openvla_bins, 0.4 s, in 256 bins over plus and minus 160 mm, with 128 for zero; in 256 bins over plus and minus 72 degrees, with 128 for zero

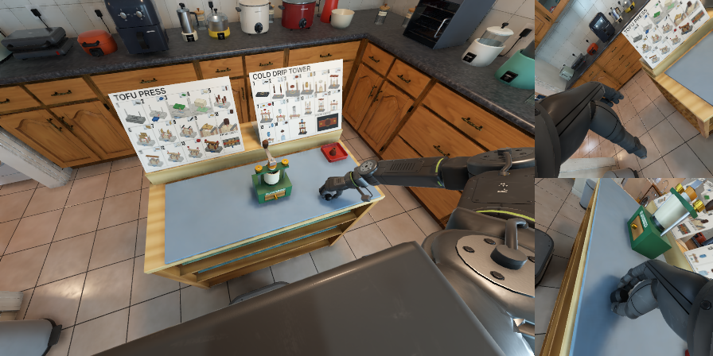R 254 77 756, 0 58 81, -98 -17 13, 22, tips 13 21 105, 20 56 105, 5 56 105, -9 34 55, -18 32 50. L -547 126 254, 0 58 81, 29 78 -56, 81, tips 13 10 103, 18 -89 104, 3 -89 105, -11 -90 102, -24 -88 86. Base. Head -17 54. Camera 1466, 0 -58 -81

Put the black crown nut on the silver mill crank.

128 116 111 128 126 125 19 128 133 127 128 125 127 128 125 127 128 128 126 128 129 126 128 128 128 128 128 128 255 128 128 128 128 128 128 128 128 128 128 128 128 128 128 128 128 128 128 128 128
